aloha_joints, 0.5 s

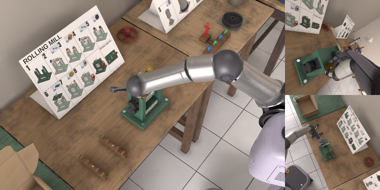R joints 138 -11 2 83 -33 -66 117, 540 -181 190, 0 0 -100, -3 -100 0, 21, tips 12 23 104, 17 56 105, 3 58 105, -11 52 102. Torso joints 732. Base. Camera 350 570 1241, 14 -57 -81, -97 -24 0
[2.413, -0.193, 0.030, 1.446, -0.569, -1.148, 2.033, 0.26, 0.012, 0.023, 0.104, 0.017, 0.056, 0.105, 0.003, 0.058, 0.105, -0.011, 0.052, 0.102, 0.732, 0.000, 0.000, 0.000]

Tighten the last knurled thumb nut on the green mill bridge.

[2.215, -0.186, -0.073, 1.092, -0.302, -1.568, 2.368, 0.05, 0.018, 0.059, 0.085, 0.017, 0.034, 0.097, 0.004, 0.044, 0.100, -0.011, 0.050, 0.102, 0.732, 0.000, 0.000, 0.000]
